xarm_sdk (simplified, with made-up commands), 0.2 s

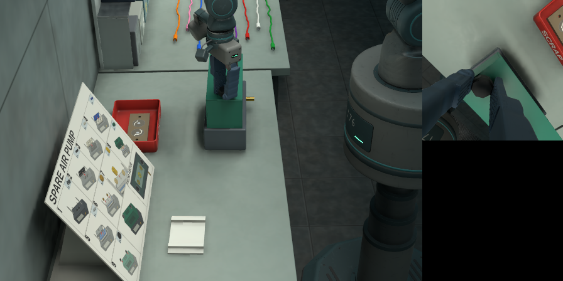R 517 -81 177, 1 0 -100, 28 -96 0, 29. Camera 965 1348 1146, -22 -77 -60, -95 30 -2
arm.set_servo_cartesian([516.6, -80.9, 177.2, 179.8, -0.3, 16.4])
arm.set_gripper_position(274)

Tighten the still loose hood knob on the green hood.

arm.set_servo_cartesian([514.3, -81.4, 177.0, 179.8, -0.2, 7.4])
arm.set_gripper_position(9)
